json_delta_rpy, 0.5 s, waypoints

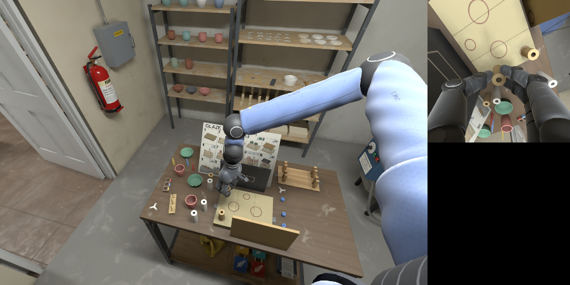R 604 -217 142, 1 2 -100, -48 88 1, 14, tips 0 -22 176, 15 11 178, -15 18 178. Base. Camera 138 -28 909, 71 -18 -69, -25 -97 0

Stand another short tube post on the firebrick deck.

{"arm": {"position": {"x": -1.2, "y": -83.0, "z": -10.4}, "rotation": {"roll": 0.5, "pitch": 0.5, "yaw": -20.9}, "grip": 0.00, "thumb": {"thumb_x": 0.0, "thumb_y": 11.2, "thumb_z": -4.1}, "index": {"index_x": 0.0, "index_y": -8.9, "index_z": -3.9}, "middle": {"middle_x": 0.0, "middle_y": -9.9, "middle_z": -3.9}}}
